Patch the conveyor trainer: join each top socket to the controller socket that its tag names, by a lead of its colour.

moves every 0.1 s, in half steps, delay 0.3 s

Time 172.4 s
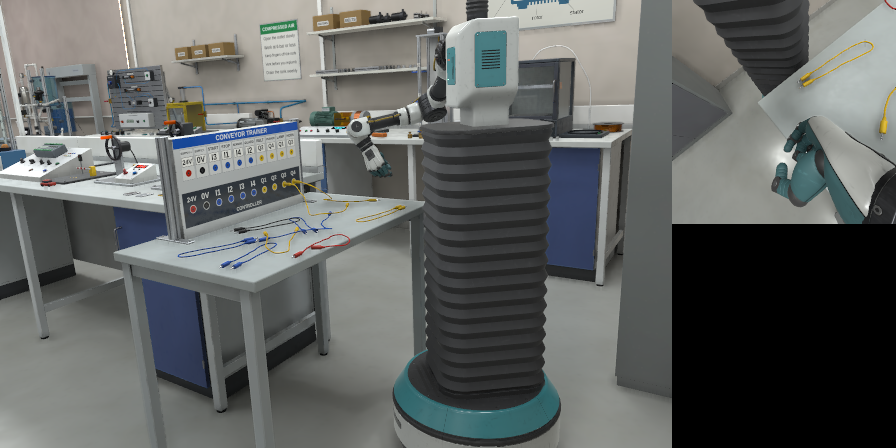C514 R552593818560569540506546411008t517531606i518564608m506544574r490540566l478539560e592528804

R541498515469480501500
R534498512473484501500
R524496509482490503500
hold
hold
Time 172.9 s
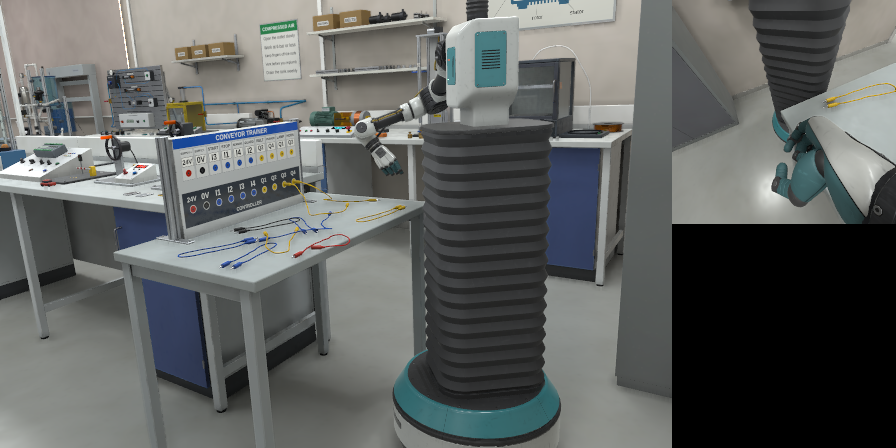C514 R562594822554579530524520405008t517531606i518564608m506544574r490540566l478539560e595521808

hold
hold
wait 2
R501498496
hold
hold
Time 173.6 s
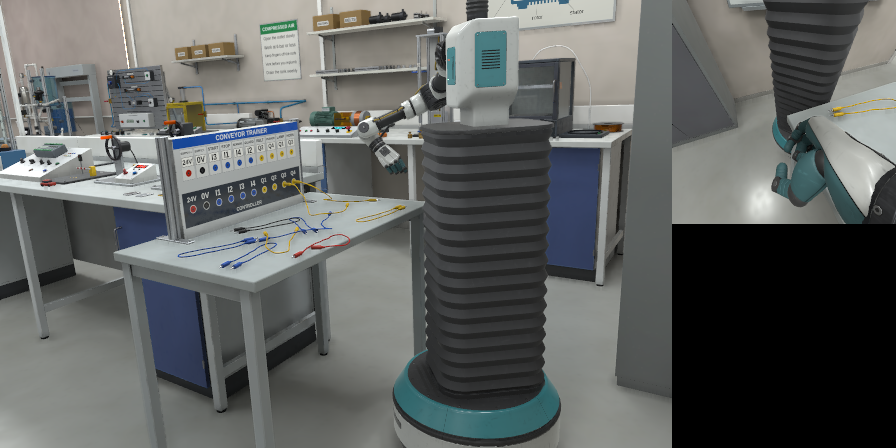C514 R565595823552582526528512405008t517531606i518564608m506544574r490540566l478539560e596518810

hold
R500496497498500499500 B500500501
B503504508
B507510521
B513517536
B517523550
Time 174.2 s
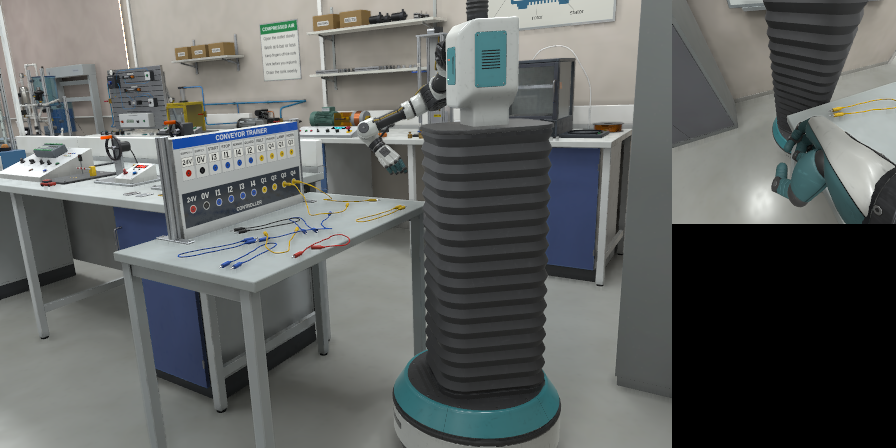C514 R564595823552581525528512405008t517531606i518564608m506544574r490540566l478539560e596519810

B521528562
B523532571
B525534575
B525535577
B524534573
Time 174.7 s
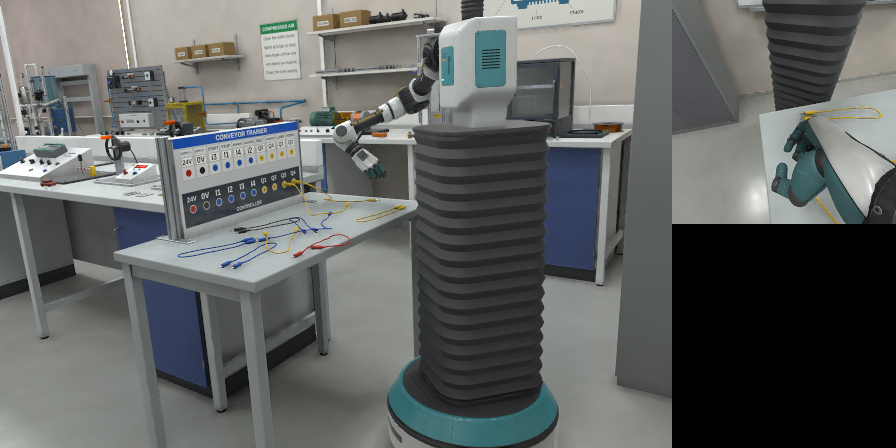C514 R536595803548581533543511411008t517531606i518564608m506544574r490540566l478539560e573519797

B522532568
B519526558
B515521546
B510514532
B505507516
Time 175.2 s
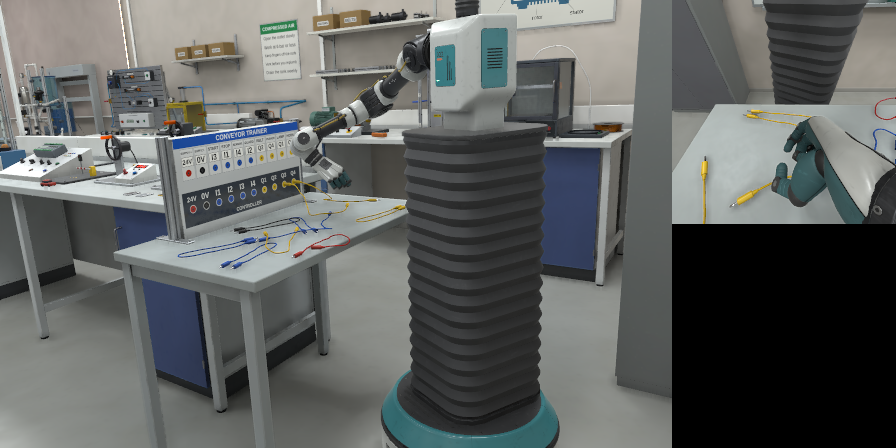C514 R500595762537581545565511425008t517531606i518564608m506544574r490540566l478539560e537519766

hold
hold
hold
hold
hold
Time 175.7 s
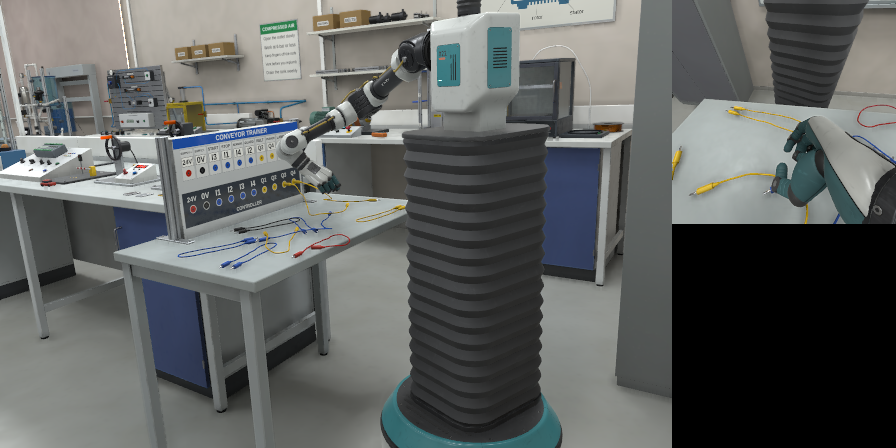C514 R491595748534581547571511430008t517531606i518564608m506544574r490540566l478539560e525519751

hold
hold
hold
R507498508498494499500
R512498517498486499500
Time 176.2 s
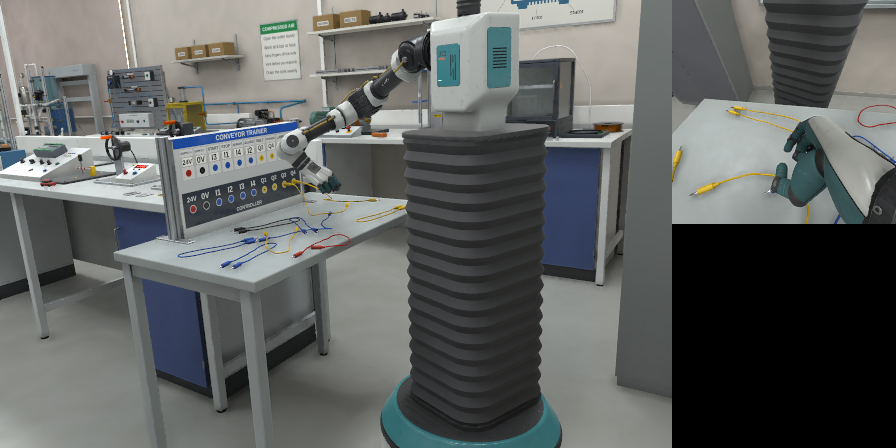C514 R491595748534581547571511430008t517531606i518564608m506544574r490540566l478539560e525519752

R519502528497476497500
R522504536495470496500
R525506543494464495500
R525508549494462495500
R527510550492462494500
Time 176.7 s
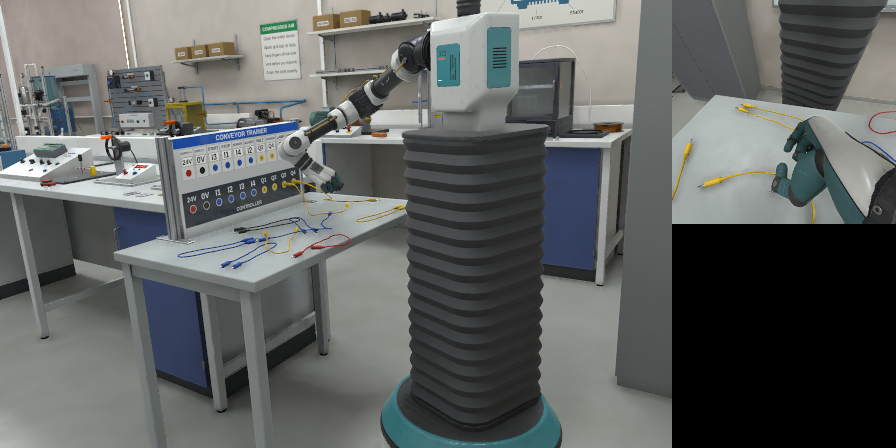C514 R493596752530582549578509438008t517531606i518564608m506544574r490540566l478539560e526518753

R527512550492462491500
R525512549492462491500
R528514548491462492500
R524518553492464494500
R522524556493468497500
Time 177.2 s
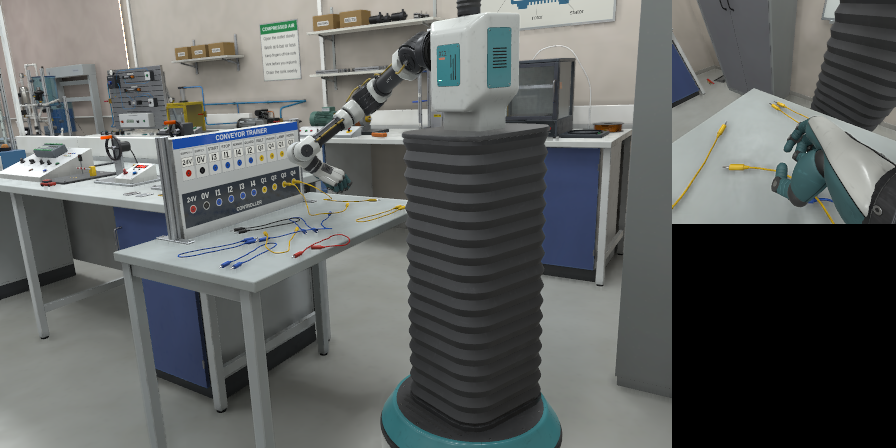C514 R499599764519584551593501464008t517531606i518564608m506544574r490540566l478539560e529516756

R519534546493476502500
R514536534494486508500
R507526516497494507500
hold
hold
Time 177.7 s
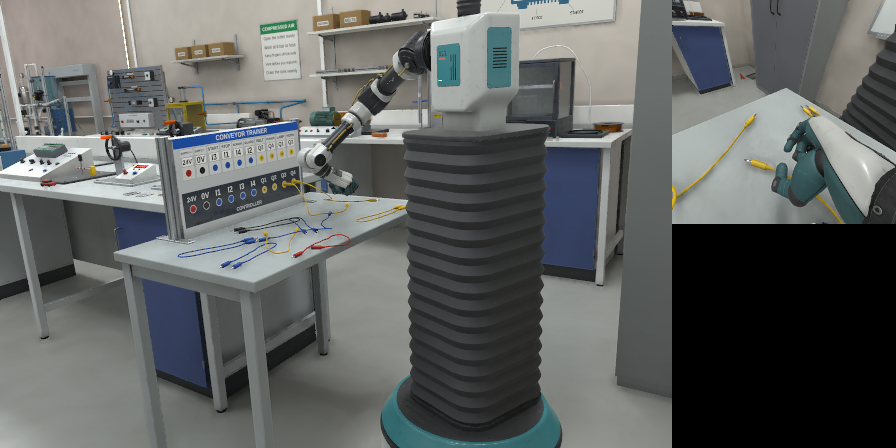C514 R503606777508587549599497489008t517531606i518564608m506544574r490540566l478539560e534516758

hold
hold
hold
R501506508
R501518518
R504532524500502500500
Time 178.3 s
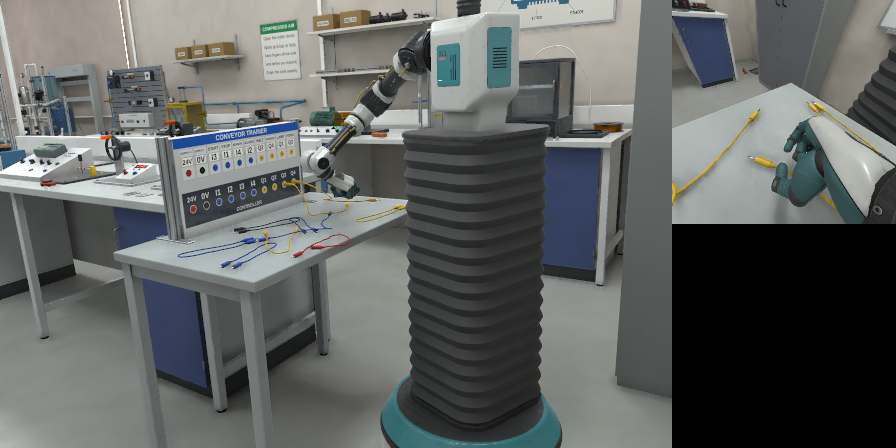C514 R503609778505587548600500490008t517531606i518564608m506544574r490540566l478539560e536517758

R502538522
R502536517
R501532511
R502522507
R503516503
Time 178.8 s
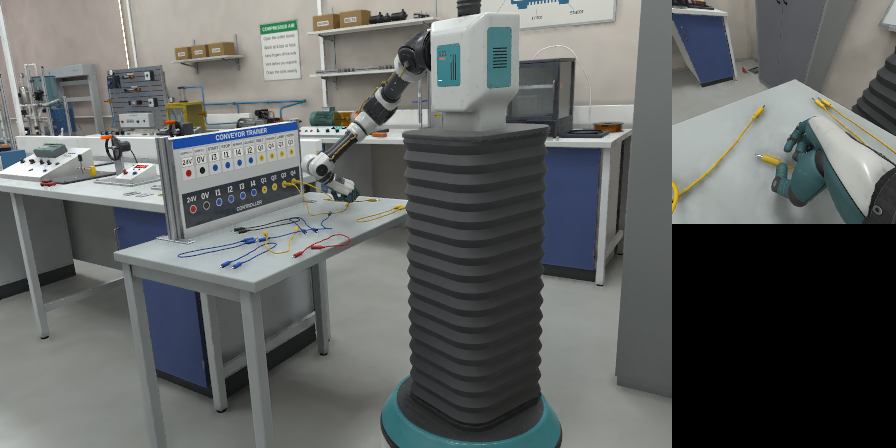C514 R504614783505588548599500489008t517531606i518564608m506544574r490540566l478539560e539526754

R502506501
R501502498
hold
hold
Rt500504501i501496501
